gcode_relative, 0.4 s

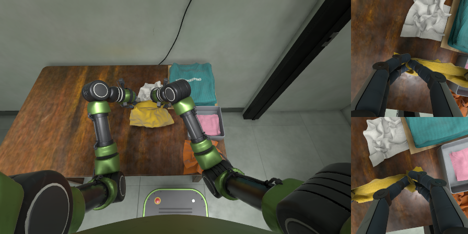R 553 63 202, 34 0 -94, -18 -98 -6, 0, tips 0 -6 147, 12 6 148, -12 6 148. L 552 213 202, 35 -1 -94, 17 -98 8, 0, tips 0 6 147, 12 -6 148, -12 -7 148. Base. Head 0 60. Camera 100 1 859, 50 0 -87, 0 -100 0

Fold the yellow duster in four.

T1 G91 G1 X-30.8 Y0.0 Z-31.2 A0.1 B1.7 C0.6 S0.0
T2 G91 G1 X-31.6 Y0.3 Z-31.5 A0.4 B1.5 C-0.6 S0.0
